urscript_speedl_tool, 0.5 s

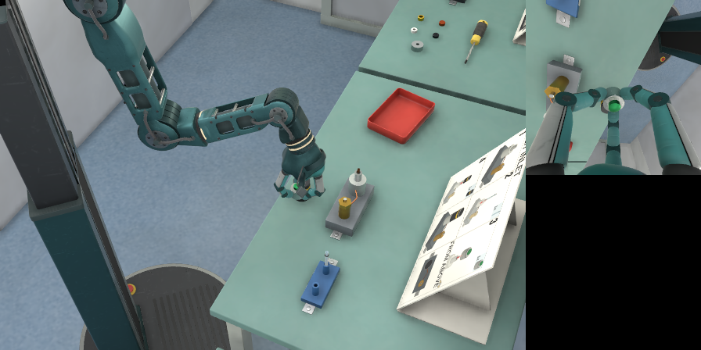R 26 1142 970, -11 99 9, -81 -15 57, 25, tips 0 -20 152, 17 10 151, -19 11 151. Base. Camera 1272, -4 75 67, 100 5 0

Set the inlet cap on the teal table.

speedl(in_tool([0.042, -0.001, 0.152, 0.00, -0.03, 0.14]), a=5)
rq_move(238)
set_thumb([0.000, 0.000, 0.000])
set_index([-0.002, 0.001, 0.000])
set_middle([0.000, 0.000, 0.000])
set_base([0.000, 0.000, 0.000])
